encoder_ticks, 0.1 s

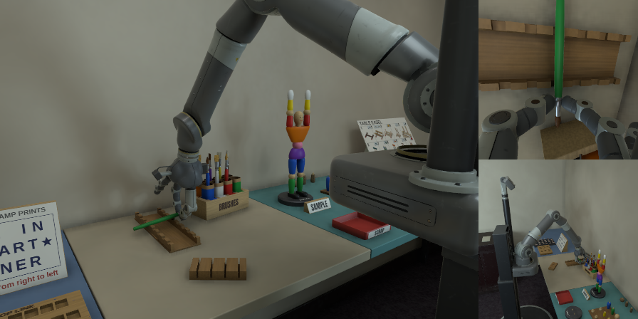R joints -37 50 -10 96 2 23 11, 637 298 46, 26 5 -96, 96 13 27, 8, tips 0 -17 176, 30 118 162, 0 15 178, -30 117 163. Torso joints 746. Base. Camera -312 593 403, 87 -45 -20, -46 -89 0
1626,2618,1930,3135,2072,2313,2170,8,0,-17,176,30,118,162,0,15,178,-30,117,163,746,0,0,2048

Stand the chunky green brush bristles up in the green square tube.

1668,2587,1963,3107,2078,2411,2094,4,0,-15,175,30,118,162,0,13,177,-30,121,160,746,0,0,2048
